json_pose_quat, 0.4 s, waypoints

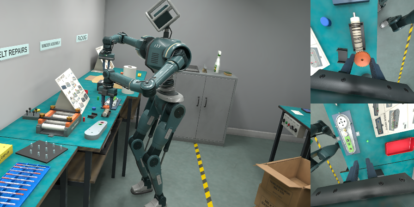R 339 -299 245, 0 0 -100, 87 -50 0, 22. L 442 66 82, 0 0 -100, -67 75 0, 44. Base. Camera 991 1621 644, -48 -82 -30, -88 47 12
{"right": {"position": [0.339, -0.299, 0.245], "rotation": [0.001, 0.865, 0.501, 0.000], "gripper": 0.022}, "left": {"position": [0.442, 0.066, 0.082], "rotation": [0.000, 0.356, -0.934, -0.001], "gripper": 0.044}, "base": [0.000, 0.000, 0.000]}

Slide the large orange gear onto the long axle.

{"left": {"position": [0.377, -0.071, 0.098], "rotation": [0.001, 0.544, -0.839, 0.001], "gripper": 0.038}}
